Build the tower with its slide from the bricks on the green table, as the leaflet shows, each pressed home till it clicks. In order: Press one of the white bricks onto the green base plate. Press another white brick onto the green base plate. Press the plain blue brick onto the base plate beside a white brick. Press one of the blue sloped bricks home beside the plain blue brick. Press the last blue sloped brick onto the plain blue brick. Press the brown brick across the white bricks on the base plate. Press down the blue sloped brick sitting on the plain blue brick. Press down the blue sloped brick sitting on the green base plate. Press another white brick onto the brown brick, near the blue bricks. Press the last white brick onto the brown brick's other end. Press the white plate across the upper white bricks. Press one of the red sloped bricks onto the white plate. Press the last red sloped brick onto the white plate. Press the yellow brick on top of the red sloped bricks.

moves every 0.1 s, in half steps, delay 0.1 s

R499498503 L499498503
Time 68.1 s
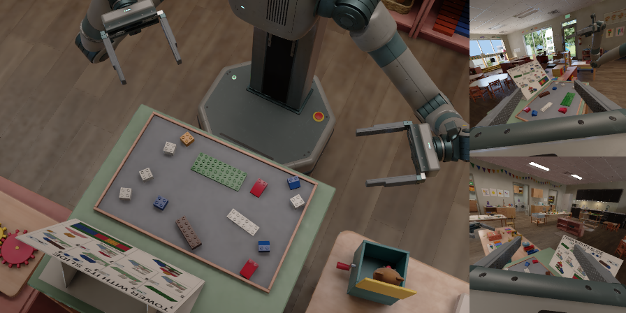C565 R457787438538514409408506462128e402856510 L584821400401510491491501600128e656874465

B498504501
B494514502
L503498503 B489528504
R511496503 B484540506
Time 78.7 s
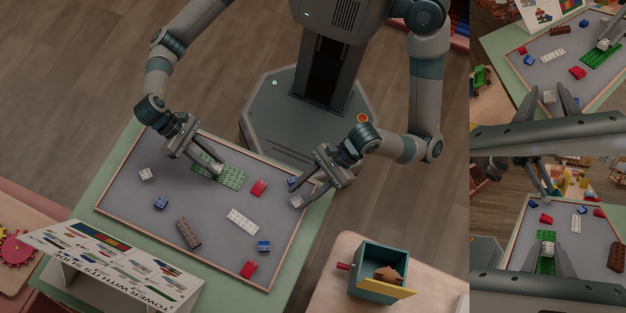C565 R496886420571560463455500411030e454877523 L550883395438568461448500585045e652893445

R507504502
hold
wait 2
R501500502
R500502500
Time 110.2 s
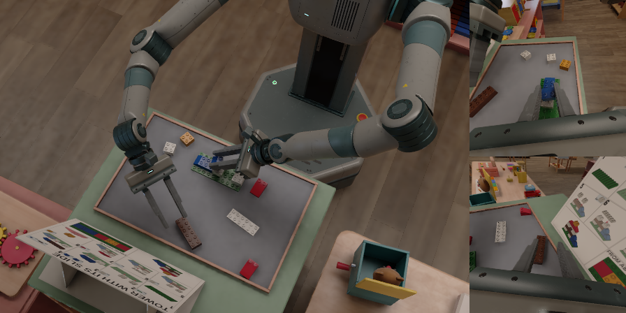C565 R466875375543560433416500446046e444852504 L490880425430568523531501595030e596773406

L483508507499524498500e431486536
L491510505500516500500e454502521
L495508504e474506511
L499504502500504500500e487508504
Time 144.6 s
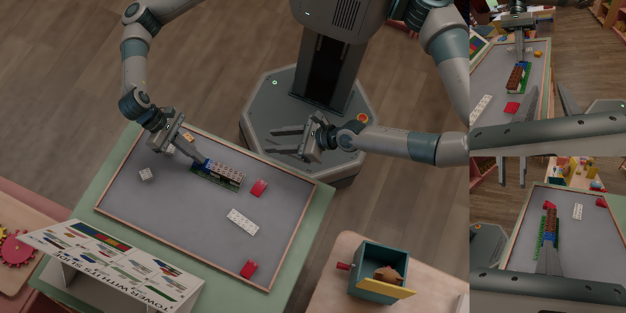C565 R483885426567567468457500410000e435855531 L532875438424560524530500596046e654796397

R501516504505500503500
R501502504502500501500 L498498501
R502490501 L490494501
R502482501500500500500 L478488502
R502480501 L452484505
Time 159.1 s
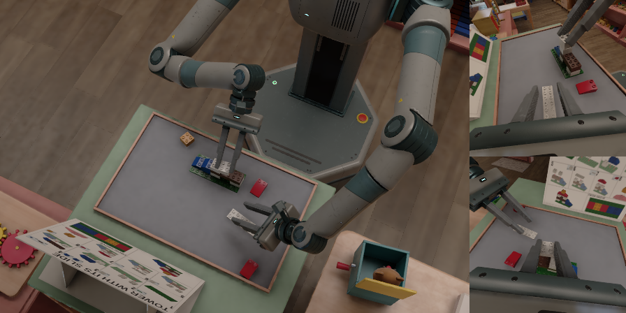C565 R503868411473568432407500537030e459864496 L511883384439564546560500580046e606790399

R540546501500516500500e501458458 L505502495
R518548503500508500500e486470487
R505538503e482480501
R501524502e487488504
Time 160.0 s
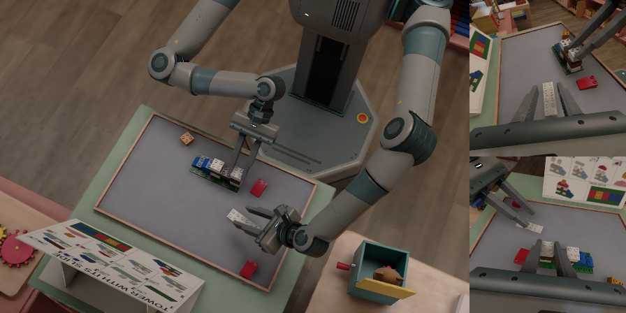C565 R508877411468568434410500544030e458857491 L512884383439564546560500580046e606791399

hold
R499498502 L497496503
hold
hold
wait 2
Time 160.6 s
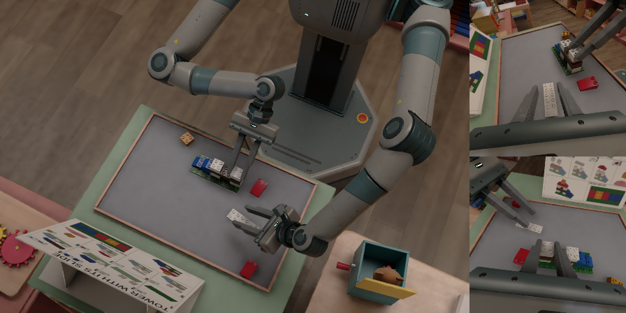C565 R508877411468568434410500544030e457857491 L511883383439564546560500580046e605791399

R501500502e496494499
R501502504e491488498
R501504504e489482497
R501504504e487478498
R501504502e486478496
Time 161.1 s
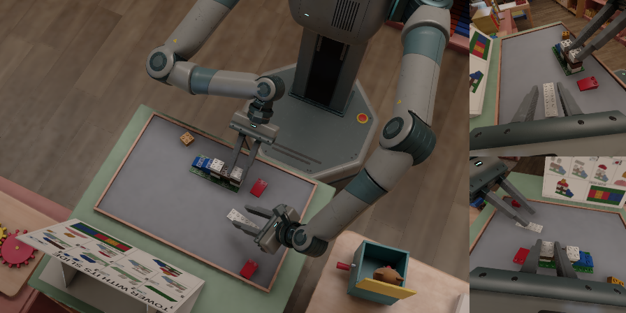C565 R508878411468568434410500544030e457856491 L511883383439564546560500580046e605791399

R501506502e487480498
R500508500e489480497
R499512502502500499500e489480497
R499518502504500499500e489480497
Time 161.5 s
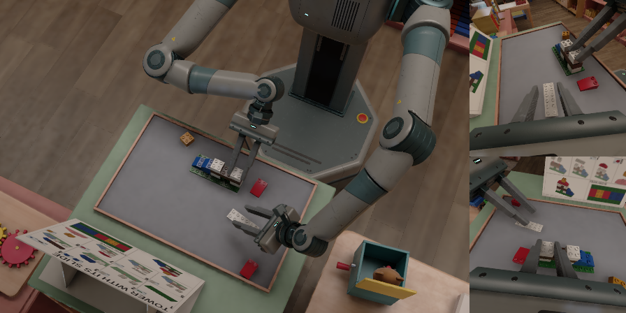C565 R508879411468568434410500544030e455853490 L511883383439564546560500580046e605791399

R499526504506500500500e491486498
R499524502e495488497
hold
hold
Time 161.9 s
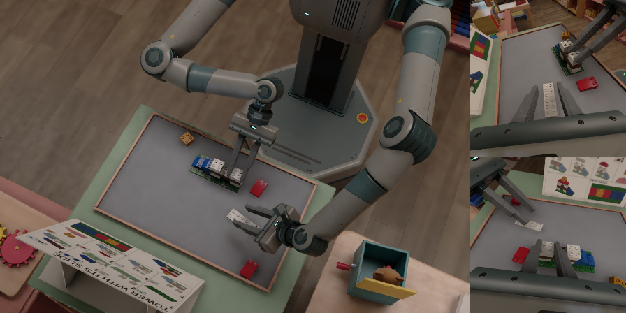C565 R508880411468568434410500544030e453849489 L511883383439564546560500580046e605791399

hold
hold
R499516502 L500508500
R501508502502500499500e495488497 L500518500
R501504502e492478494 L500530500500502500500
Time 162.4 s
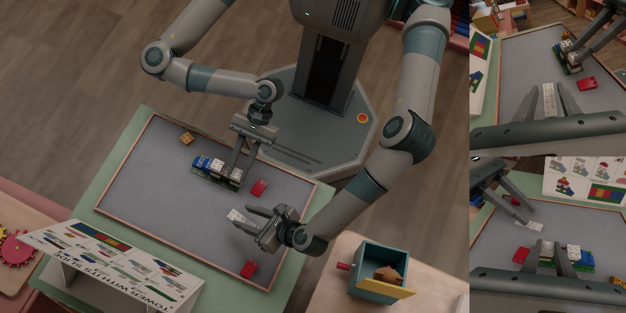C565 R508880411468568434410500544030e453848489 L511883383439564546560500580046e605792399

R501500502500500500500e491472492 L501536502
R501498502 L501534502
R501498502500500500516 L501528502
L501520504
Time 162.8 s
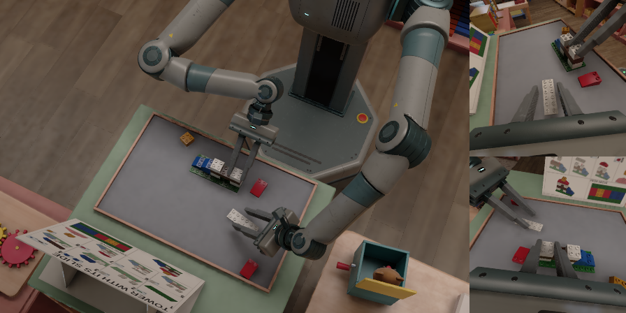C565 R508880411468568434410500544031e452845488 L511890383439564547561500579046e604797399

L501512502
hold
L501502502
hold
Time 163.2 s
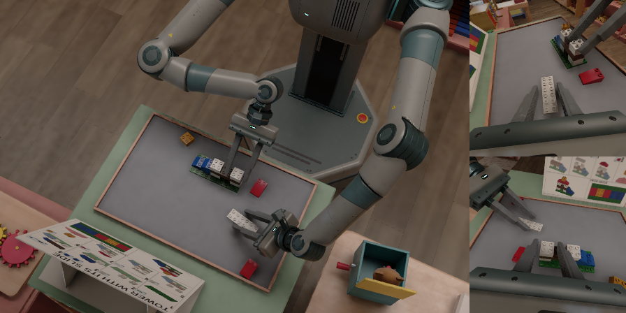C565 R508880411468568434410500544046e452844488 L511892383439564547561500579046e603798399

L501500504500500500460
L501498504500500500460
L501498504500500500469
hold
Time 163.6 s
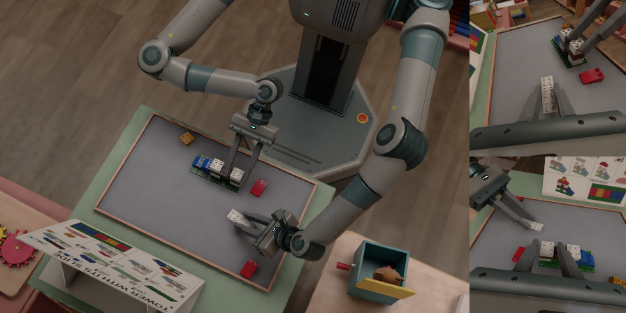C565 R508880411468568434410500544046e452844488 L511892383439564547561500579030e603798399

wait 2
R501490502e496486495
R501476502e493472490 L502496501
R496456501e488460489 L502488501
R487440504500496500500 L501476502
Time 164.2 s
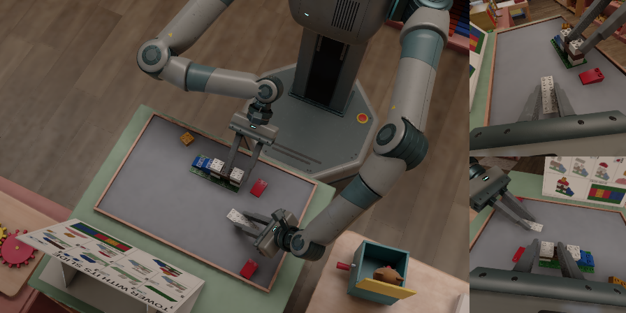C565 R507878411468568434410500544046e451841486 L511892383439564547561500579030e603798399

R462436507500490500500 L500452506500498500500
R434444510500484500500 L498432515
R409464516500478500500 L494414537500494500500
R388482517500474500500 L489410563500490500500
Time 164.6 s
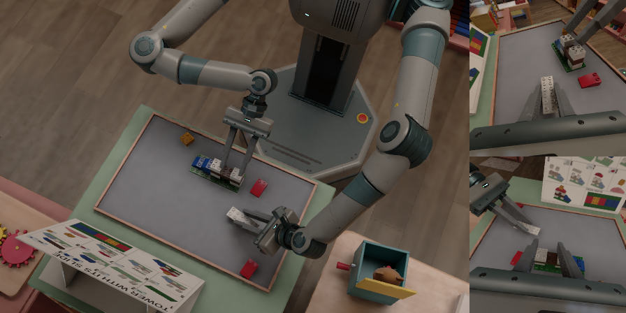C565 R503870412471568433408500540046e445835490 L511886383439564546560500580030e605793399

R379500520500472500500e401460657 L484420590500486500500
R377510520498470501500e417462661 L483434607500482500500
R383518519498472501500 L482456613502482499500
R390522517498474501500 L483472609502482499500
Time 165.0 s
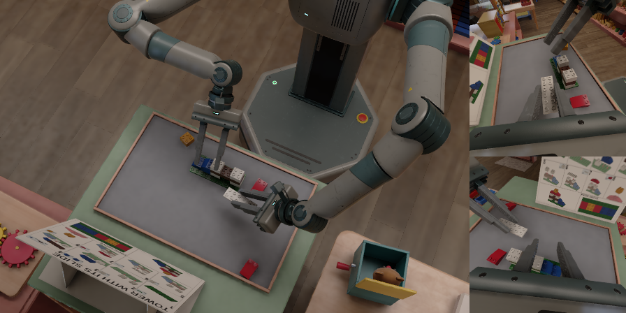C565 R484869414481568429403500526046e430829513 L508874395435564541554500584030e610776401

R408522514500478500500 L486490596502484501500
R424518511500482500500 L489502578501488502500
R448512508500486500500 L494512552500492500500
R466508505500490500500 L499516532
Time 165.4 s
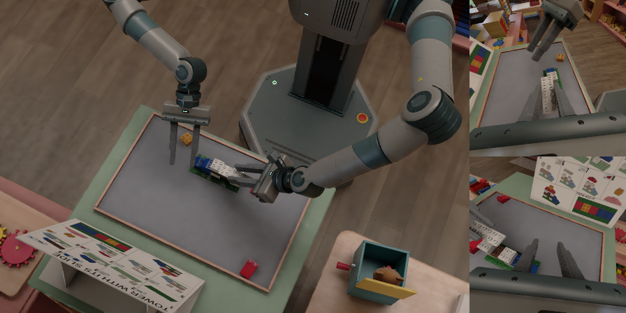C565 R467873417492568427401500511046e422824535 L505871413431564535545500589030e613770402

L500512515500498500500
hold
hold
hold
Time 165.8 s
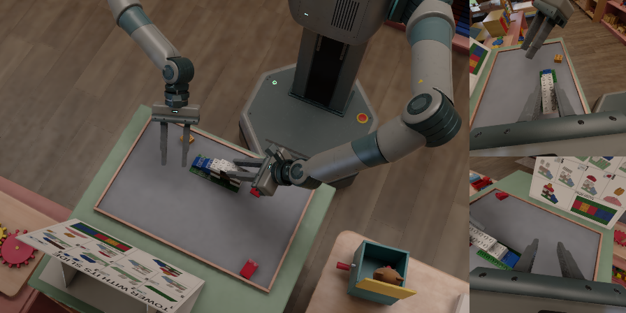C565 R463874417494568427400500508046e422824538 L505873415431564534544500590030e613771401

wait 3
L504498501
hold
hold
L493500506
L484500511
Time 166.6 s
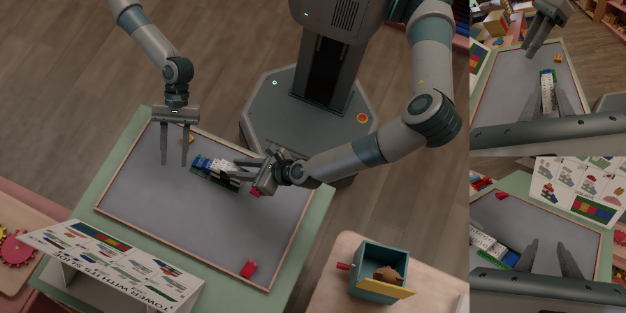C565 R463874417494568427400500508046e422824538 L505873415431564534544500590030e613771401

L475502515
L475502515
L480504512
L488504508
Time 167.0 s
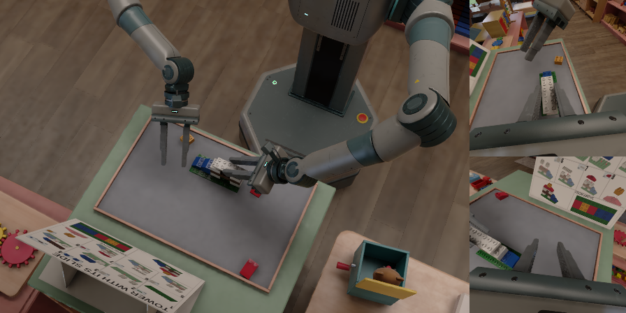C565 R463874417494568427400500508046e422824538 L501874417431564534544500590030e609772402

R504498501 L495504504
L499504502
L501504502
L502506501
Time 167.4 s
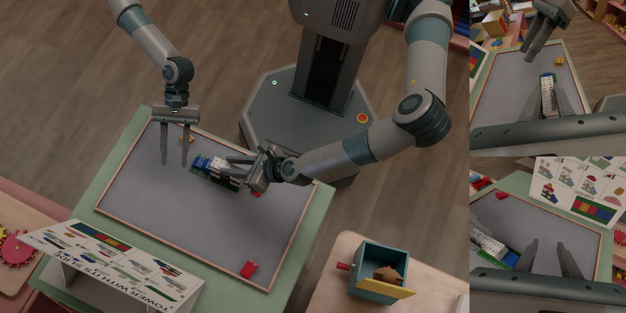C565 R463874417494568427400500508046e422824538 L500875418431564534544500590030e608773402

L502508501
L504510501
L504516501499498498500
L504524501499498496500
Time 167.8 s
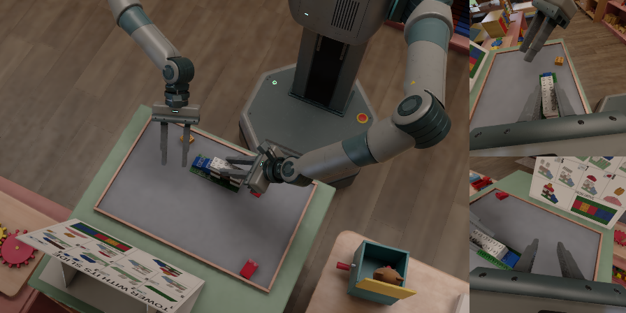C565 R464874417494568427400500508046e422824538 L500875418431564534544500590030e609774402

L506530500498498494500
L506534500
hold
L506534500498500492500
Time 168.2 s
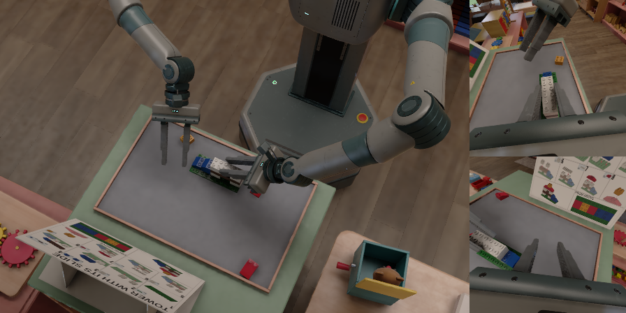C565 R464873417494568427400500508046e422824538 L500876418431564534544500590030e608775401

hold
L506534500
hold
hold
L504524501499500496500
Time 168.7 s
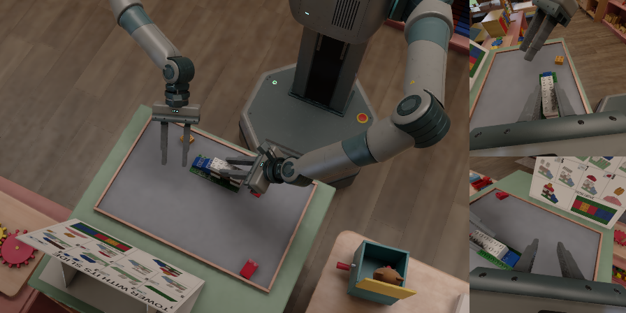C565 R464874417494568427400500508046e422824537 L500876418431564534544500590031e608775401

L504514501
L504506501499500498500
L504500501500500500515
L502498501
R502496501
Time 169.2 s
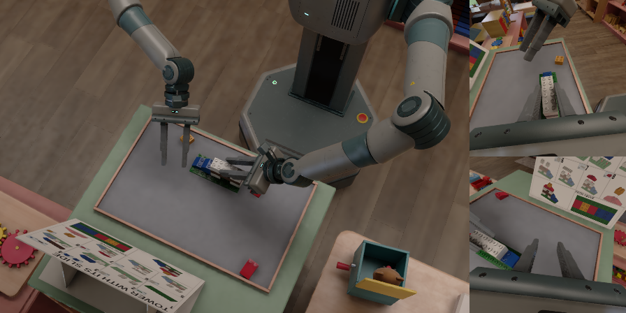C565 R463874417494568427400500508046e422824537 L500877417431564534544500590044e609775401

L503492503
L503494503
L502486501
L503474497
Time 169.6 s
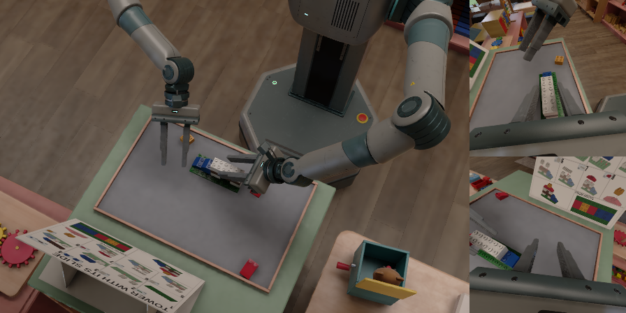C565 R463874417494568427400500508046e422824538 L500876418431564534544500590045e608774401

L503454489500496500500
L503438474500490500500
L503432445500476500500
R502496501 L503434416499466498500
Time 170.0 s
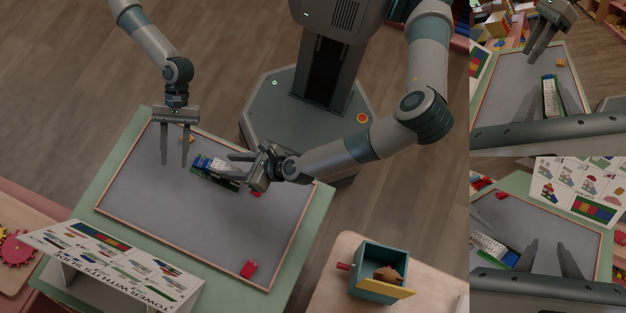C565 R463874417494568427400500508046e422824538 L500871416430564532542500591045e609769403

R502488501 L505444395499456498500
R502474499 L508456388499452498500
R503450497e497476490 L510468387499450498500
R507426490500502500500e498466478 L513474390499450498500
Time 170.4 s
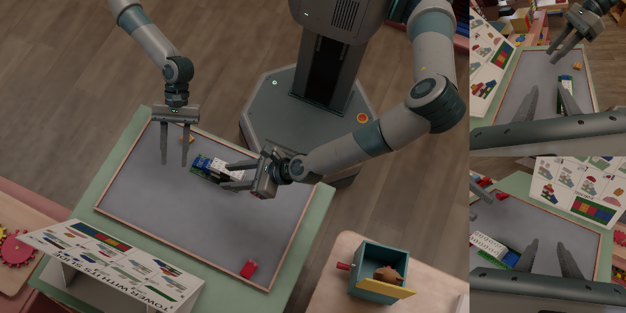C565 R463872417494568427400500508046e422822537 L500861399425565514519500598045e614761405

R518410468500506500500e504464447 L513480392499450498500
R530406444500512500500e512462411 L516484396500450500500
R547416422500518500500 L518490401500450500500
R562432410500524500500 L521494405500450500500
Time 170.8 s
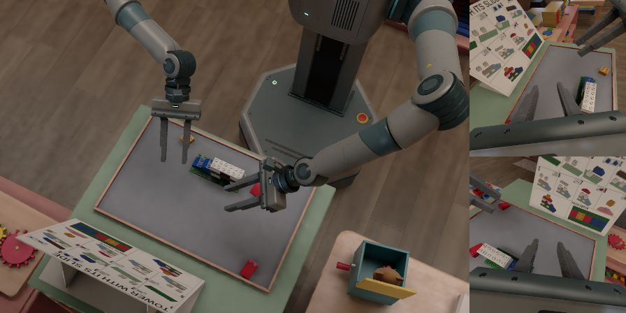C565 R466858411491568427401500512046e423816526 L502858381425566493491500600045e617760405

R581452412499528502500 L522500410499450498500
R598470420499530502500 L523502414499450498500
R613492443498530501500e586510341 L527506418499450498500e510538483
R623506463498532501500e595514350 L530510421499450498500e514552477
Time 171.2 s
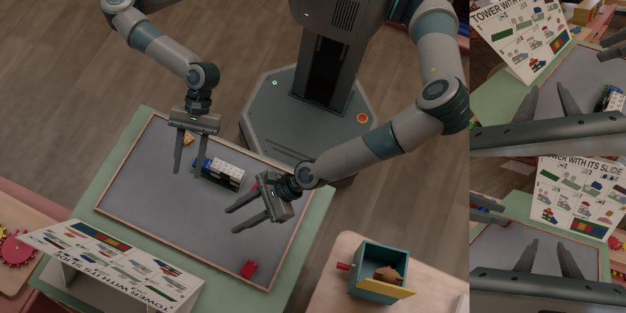C565 R476852399482568429403500525046e430816507 L504858368429566476467500594045e618762404

R627522487498530501500 L531518427500450500500e518566474
R628532505500528500500 L533526432502450499500e513578473
R625544523500526500500e597506394 L534538436502450499500e511594472
R620552535500522500500e593478403 L535548440501452498500e497594476
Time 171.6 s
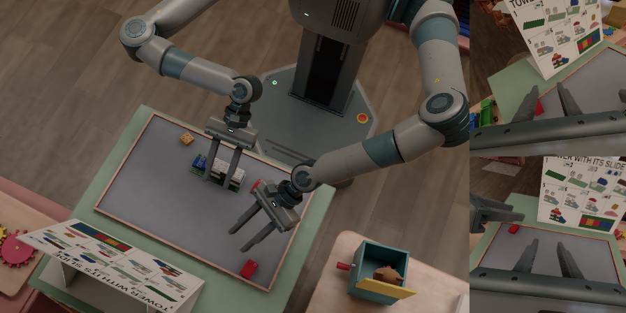C565 R498855395469568434409500542046e449819480 L509861354441567456440499580045e622774399

R613562545500520500500e591456410 L535568448499456498500e488592480
R603572548500518500500e591454418 L530582460500462500500e480586487
R583582545500516500500e584458430 L520586476500474500500
R565590538500512500500e581458440 L511580488
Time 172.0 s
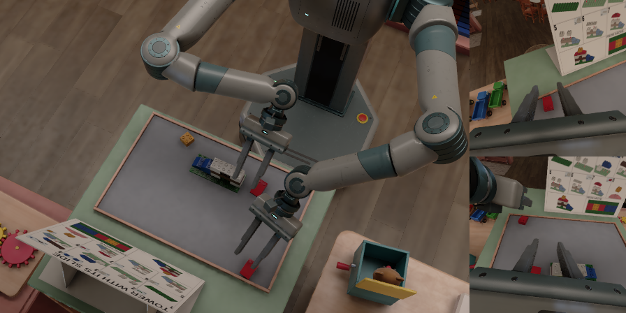C565 R517866401462568437415500552046e464812466 L515873346453568444423499563045e620788396

R541588528e561468458 L505562496
R521578517e544482473 L502544501
R507558509e523496487 L501522502
R502540506e509506495 L499510502
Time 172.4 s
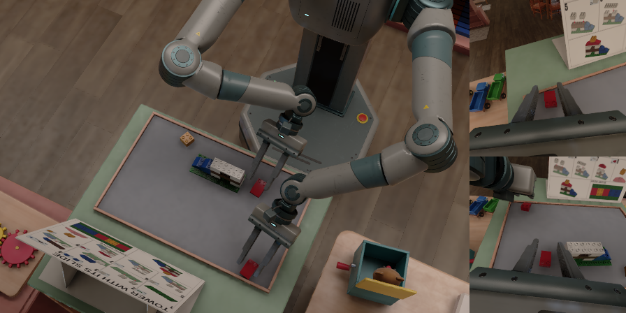C565 R523878405459567439417500556046e471809461 L516882345456568442420499560045e619793396

R501524504502500499500e505506496
Re498506501
hold
hold
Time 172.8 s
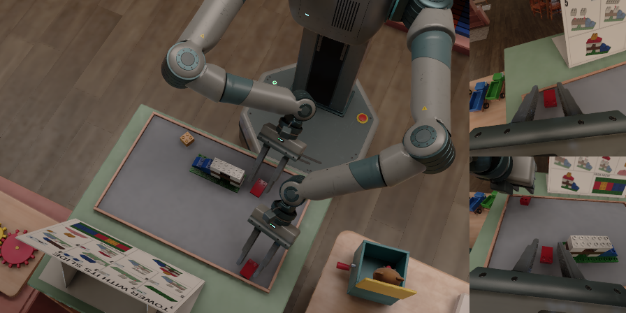C565 R524884405459568439417500556046e473809460 L516884345456568442420499560045e618795396

hold
R499498502
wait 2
R497498503 L499496504
hold
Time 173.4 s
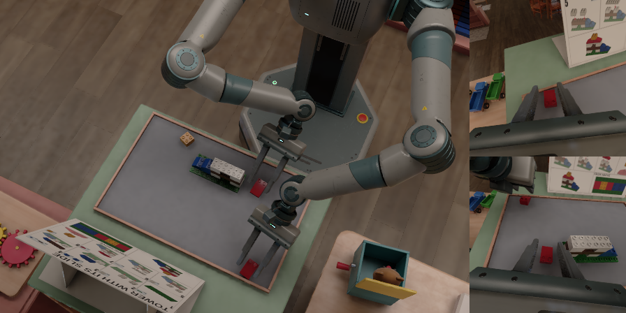C565 R523884405459568439417500556046e473809460 L516884345456568442420499560045e618795396

hold
L499498502
hold
hold
R501506504507500496500
